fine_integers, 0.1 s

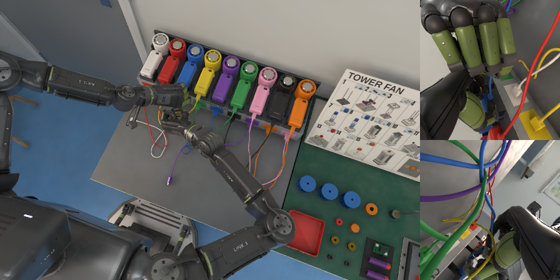R 509 -18 95, 83 52 -18, -55 78 -29, 0, tips 18 36 106, 20 49 107, 6 45 63, -10 43 56, -22 41 51. L 577 -21 94, 77 1 -64, 0 100 1, 6, tips 17 -32 106, 18 -63 108, 7 -43 73, -10 -40 65, -21 -39 57. Base. Camera 174 -274 951, 30 10 -95, 34 -94 1
50876,-1797,9532,-7325,15971,1857,0,1766,3622,10594,1957,4907,10681,647,4514,6255,-1039,4298,5580,-2186,4146,5107,57692,-2111,9364,68,22622,145,616,1741,-3173,10643,1791,-6280,10834,662,-4299,7335,-1017,-4037,6454,-2115,-3885,5728,0,0,0

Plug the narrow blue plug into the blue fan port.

50890,-1780,9523,-7327,15972,1859,0,1862,4434,10190,2146,4221,10202,645,4515,6245,-1061,4267,5578,-2113,4059,5174,57711,-2109,9355,82,22622,141,622,1703,-3151,10641,1791,-6277,10828,662,-4351,7376,-1021,-4045,6565,-2116,-3890,5911,-1,10,1
